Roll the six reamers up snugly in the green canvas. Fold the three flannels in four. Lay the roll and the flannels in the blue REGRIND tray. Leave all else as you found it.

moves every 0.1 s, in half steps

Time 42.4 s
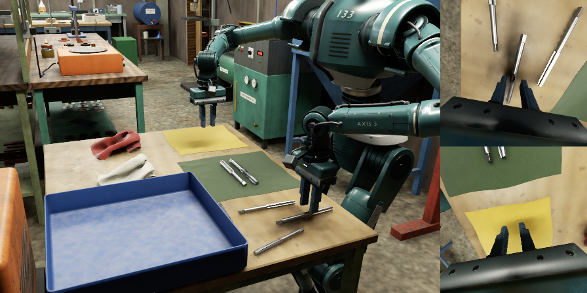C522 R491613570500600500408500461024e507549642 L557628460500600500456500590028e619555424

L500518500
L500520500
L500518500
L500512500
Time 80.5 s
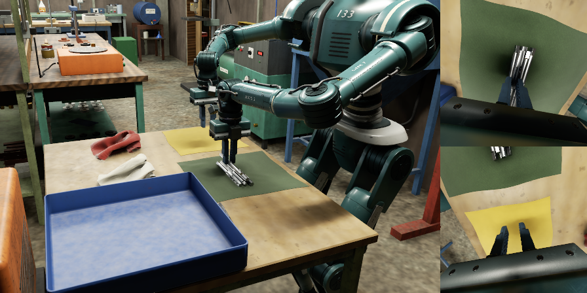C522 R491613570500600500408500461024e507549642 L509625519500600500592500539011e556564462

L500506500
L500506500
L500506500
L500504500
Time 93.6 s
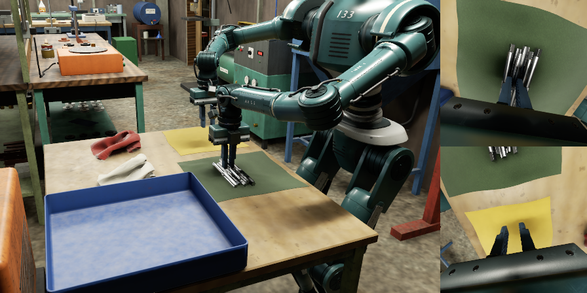C522 R491613570500600500408500461024e507550642 L508629518500600500592500538010e557565463

hold
L500500500
hold
L500500500500500500510
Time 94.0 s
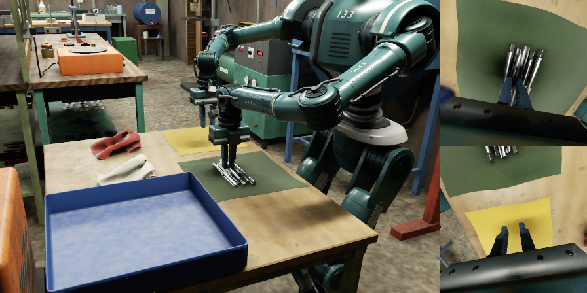C522 R491613570500600500408500461024e507550642 L508629518500600500592500538010e557565463

L500500500500500500504
hold
hold
hold
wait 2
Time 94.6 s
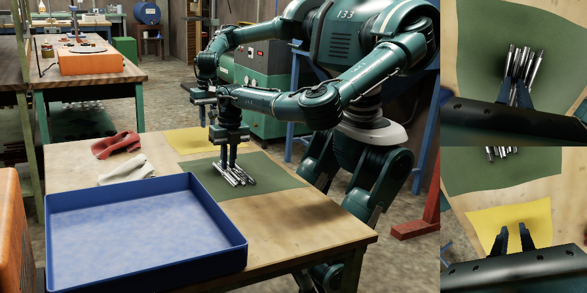C522 R491613570500600500408500461024e507550642 L508629518500600500592500538014e557565463

R498500496500500500516 L500498500500500500526
R498502492 L500494500
R494502479 L499484498
R489504465 L498474496
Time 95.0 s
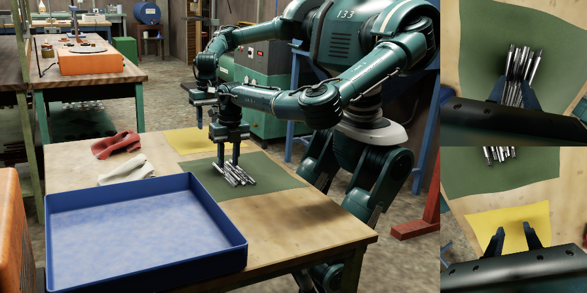C522 R490613568500600500408500461040e506550640 L508627518500600500592500538034e556564462

R486506449 L496470493
R485508438 L493470486
R485510429 L485478470
R486512424 L479486454
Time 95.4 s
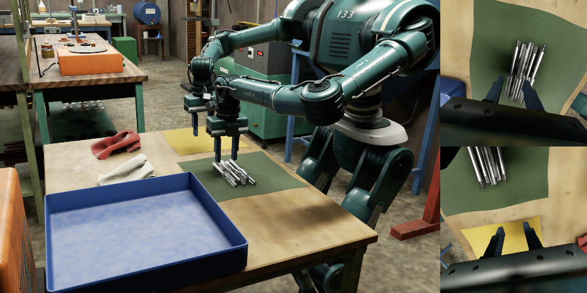C522 R487615554500600500408501461040e502553628 L506621513500600500592501538040e556561460

R488514419 L475496445
R490514418 L471500443
R490514418e487504417 L469500439
R488514419 L471500438500498500500
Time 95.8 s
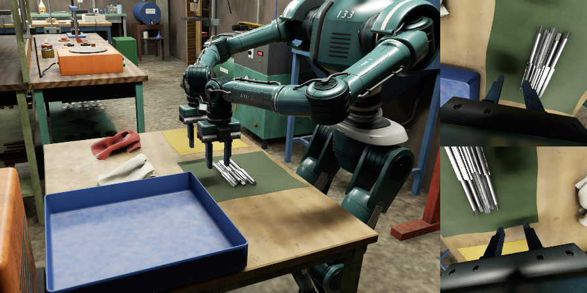C522 R484619536501600500408501461040e498556611 L500621501500600500592500538040e558559456

R489516425 L474504444
R493520437 L477510454
R494528456 L482518469
R494532474 L487528479
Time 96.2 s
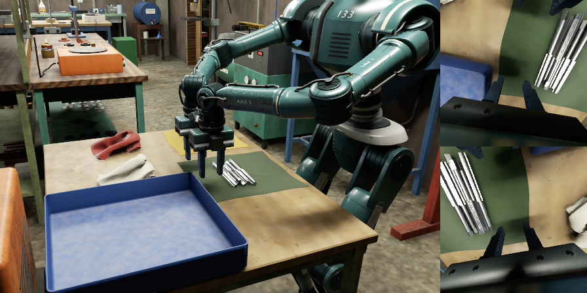C522 R483623525501600500408501461040e499558597 L496623492500600500592500539040e559559454

R496532488 L493532490
R497528495 L496528497
R497518499 L498518501
R498508501 L498508501
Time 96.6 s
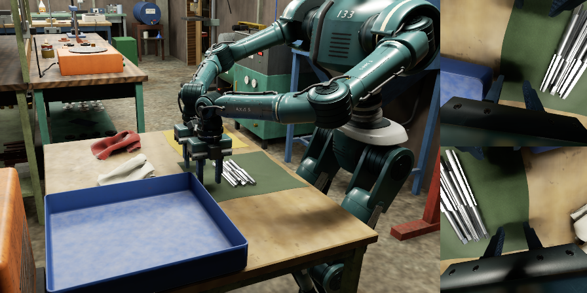C522 R482629523501600500408501461040e500561594 L495629491500600500592500539040e559561455

R500502500 L500502500
hold
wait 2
R500502500 L500502500
R497506499 L500506500
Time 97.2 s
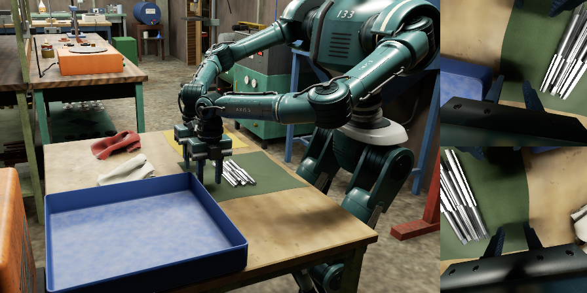C522 R482629523500600500408500461040e500561594 L495629491499600500592500539040e559562456

R497512499 L500514500501500497500
R496516497501500502500 L499518498
R496514500 L500514500
R497508499 L500508500
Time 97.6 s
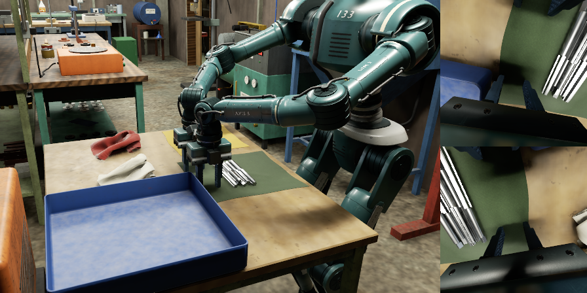C522 R481632523500600500408500461040e501562593 L495632491501600500592499539040e559563457

L500504500
R500502500
hold
hold
hold
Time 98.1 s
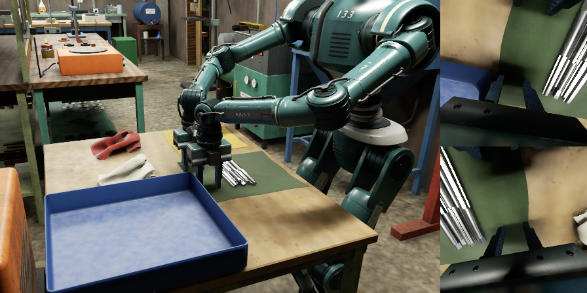C522 R481632523500600500408500461040e501562593 L495632491501600500592499539040e559563457

R500502500 L500502500
R500506500 L500506500
R500508500 L500508500
R500508500 L500508500
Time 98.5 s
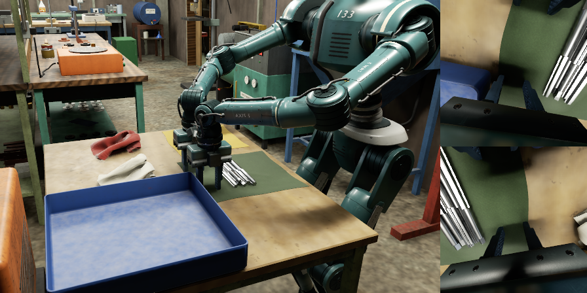C522 R481633523499600500408499461039e501562593 L495633491500600500592499539040e559563457

L498508501
L500508500
hold
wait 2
R500508500500500500497 L500508500499500498497
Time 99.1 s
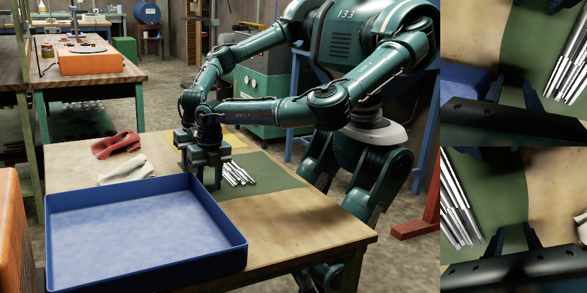C522 R481633523499600500408499461040e501562593 L495633491500600500592500539040e559564457

hold
L502508499502500499497
R500508500501500497497 L502506499502500499500
L502508499499500498497
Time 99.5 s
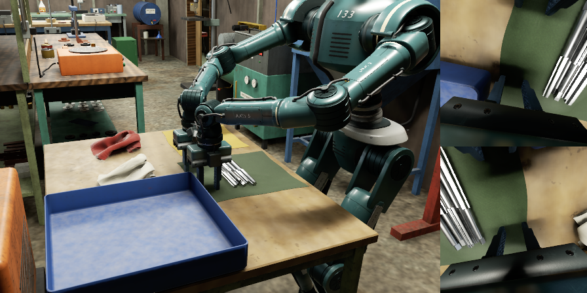C522 R481633523500600500408500461034e501563593 L495633491500600500592500539033e559564457

R501506502500500500497 L500508500499500498500
L500508500502500499497
R501508502502500499497 L502506499
L502506499499500498497
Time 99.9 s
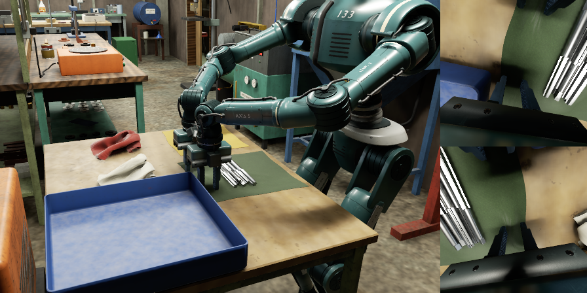C522 R481633523499600500408499461029e501563593 L495633491500600501592500539030e559564457

R500508500500500500497 L502508499499500498500
L502508499499500498497
R501508502502500499497
L502506499502500499497
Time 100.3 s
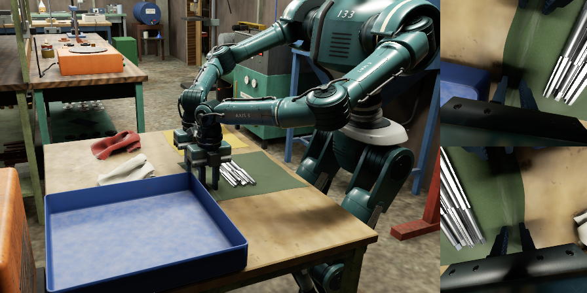C522 R481633523499600500408499461024e501563593 L495633491500600500592500539022e559564457

R500508500500500500497
L500508500499500498497
R501508502499500498497 L500508500499500498500
L500508500500500500497
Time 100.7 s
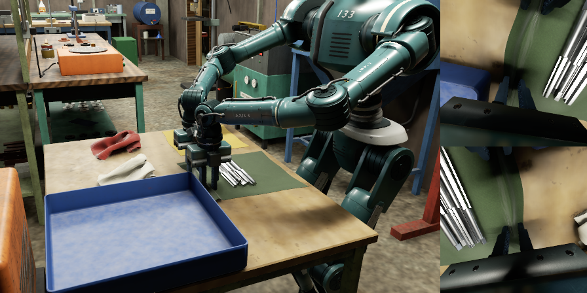C522 R481633523500600499408499461019e501563593 L495633491500600500592500539017e559564458

R498508501502500499497
L501508497501500497497
R498508501500500500497
L501506497499500498497
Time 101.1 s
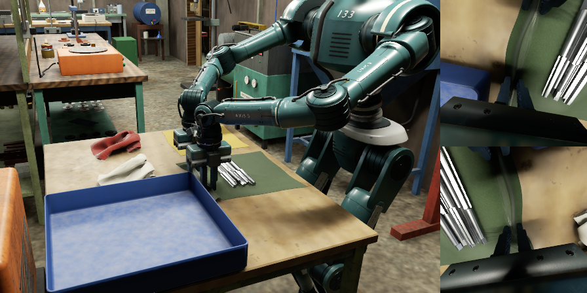C522 R481633523499600500408499461014e501563593 L495633491500600501592499539013e559564458

R498510501500500500497
R498508501 L501508497500500500497
R499508503502500499497
L502508499499498498497
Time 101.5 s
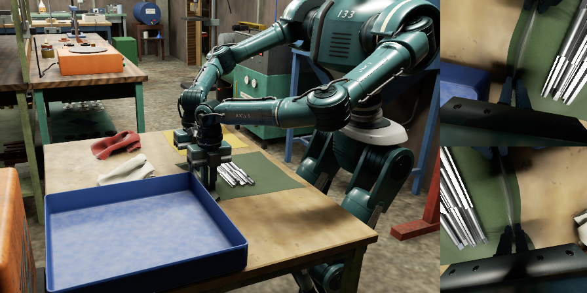C522 R481633523500600500408500461008e501563593 L495633491500600500592500539005e559564457

R498508501500500500497
L501508497500500500497
R498508501500500500497
hold
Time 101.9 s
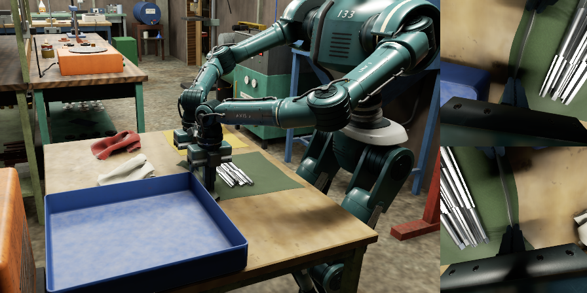C522 R481633523499600500408499461002e501563593 L495633491500600500592500539002e559564457

hold
R498508501500500500507
L499508498501500497507
hold
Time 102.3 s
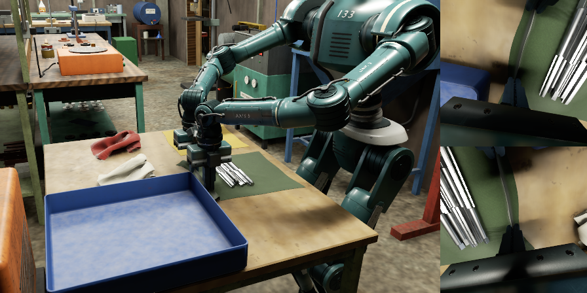C522 R481633523499600500408499461002e501563593 L495633491500600501592499539002e559564457

hold
L501506497
hold
L499508498
hold
hold
hold
R498510501
hold
R498508501
hold
hold
L499506498
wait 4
R498508501500500500490 L501506497500500500490
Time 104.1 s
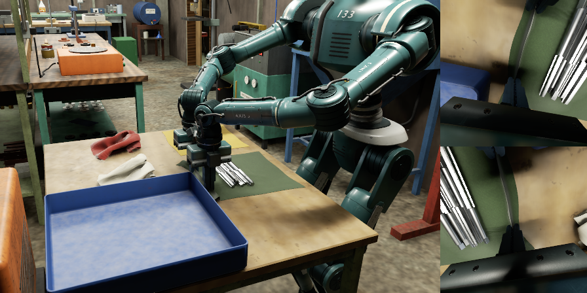C522 R481633523499600500408499461002e501563593 L495633491501600501592499539002e559564458

R498504501 L501504497
R501498502 L502496499
R501490502 L502488499498498501500
R504480503 L504478500
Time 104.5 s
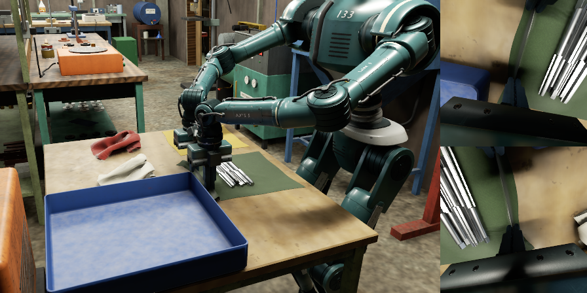C522 R481632523499600500408499461002e501562593 L495632491500600500592500539002e559563457

R506474504 L506474499498500501500
R507474505 L507474501498500501500
R507476505499500503500 L510474502497500504500
R510476506498500505500 L513476503498500505500
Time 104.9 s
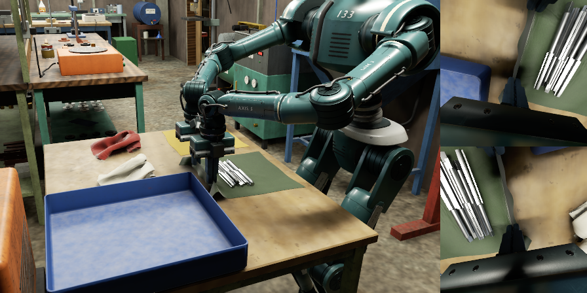C522 R483626523499600499408498461002e500560596 L497627492498600499592502539002e560561454

R514476506498500505500 L513476504498500505500
R515478508498500505500 L516478505498500505500
R515482508498500505500 L516480505496500506500
R518482509498500505500 L519482506496500506500
